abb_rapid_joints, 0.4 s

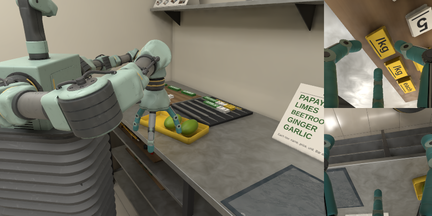R joints 100 31 -82 110 -120 122 129, 440 -110 188, 0 0 -100, 0 100 0, 142, tips 0 -82 147, 71 41 147, -71 41 147. L joints -43 79 61 49 -148 119 -48, 172 816 59, 0 0 -100, 73 69 0, 62, tips 0 39 147, 33 -19 146, -34 -19 146. Torso joints 343. Base. Camera 540 -748 523, -11 93 -36, 99 12 0
T_ROB_R: MoveAbsJ [99.6,30.8,-82.3,110.1,-120.1,122.5,128.5], vmax, fine, tool0;
T_ROB_R: g_MoveTo 142.1;
T_ROB_R: Set_thumb [0.0,-81.8,146.7];
T_ROB_R: Set_index [70.7,40.8,146.7];
T_ROB_R: Set_middle [-70.7,40.8,146.7];
T_ROB_L: MoveAbsJ [-43.4,78.6,60.6,49.0,-147.9,119.3,-48.2], vmax, fine, tool0;
T_ROB_L: g_MoveTo 61.8;
T_ROB_L: Set_thumb [0.0,39.0,146.7];
T_ROB_L: Set_index [33.5,-19.2,146.3];
T_ROB_L: Set_middle [-34.0,-19.3,146.4];
Set_torso [343.4];
Set_base [0.0,0.0,0.0];

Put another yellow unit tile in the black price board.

T_ROB_L: MoveAbsJ [-39.4,77.1,53.0,48.1,-143.3,113.2,-45.3], vmax, fine, tool0;
T_ROB_L: g_MoveTo 62.1;
T_ROB_L: Set_thumb [0.0,39.1,146.7];
T_ROB_L: Set_index [33.1,-19.1,146.3];
T_ROB_L: Set_middle [-34.1,-19.2,146.4];
Set_base [0.1,0.0,0.0];
